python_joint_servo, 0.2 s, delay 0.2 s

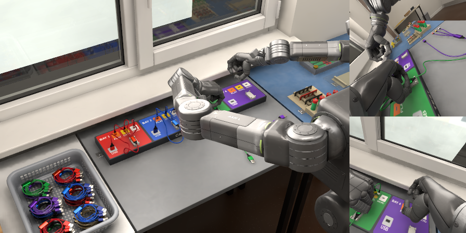R joints 77 29 -84 83 42 -45 76, 638 -37 107, 13 40 -91, 99 0 14, 5, tips 18 32 107, 18 62 108, 7 43 75, -10 40 66, -22 39 60. L joints 79 24 -92 51 135 -60 -84, 584 83 44, 0 -21 -98, 1 98 -21, 0, tips 17 -42 105, 19 -51 107, 7 -43 68, -10 -40 60, -21 -39 54. Torso joints 244. Base. Camera -456 890 1160, 64 -39 -67, -52 -86 0
right.servo_j([1.341, 0.501, -1.458, 1.456, 0.727, -0.777, 1.327])
right.gripper.move(0.005)
right.move_thumb(0.018, 0.032, 0.107)
right.move_index(0.018, 0.062, 0.108)
right.move_middle(0.007, 0.043, 0.075)
right.move_ring(-0.010, 0.040, 0.066)
right.move_little(-0.022, 0.039, 0.060)
left.servo_j([1.380, 0.425, -1.598, 0.882, 2.354, -1.041, -1.473])
left.gripper.move(0.000)
left.move_thumb(0.017, -0.042, 0.105)
left.move_index(0.019, -0.051, 0.107)
left.move_middle(0.007, -0.043, 0.068)
left.move_ring(-0.010, -0.040, 0.060)
left.move_little(-0.021, -0.039, 0.054)
torso.move(0.244)
base.move(0.000, 0.000, 0.000)

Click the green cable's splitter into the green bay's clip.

right.move_little(-0.021, 0.039, 0.060)
left.servo_j([1.375, 0.422, -1.598, 0.876, 2.353, -1.041, -1.478])
left.move_thumb(0.022, -0.065, 0.085)
left.move_index(0.025, -0.028, 0.086)
left.move_middle(0.007, -0.043, 0.063)
left.move_ring(-0.010, -0.042, 0.055)
left.move_little(-0.021, -0.040, 0.051)
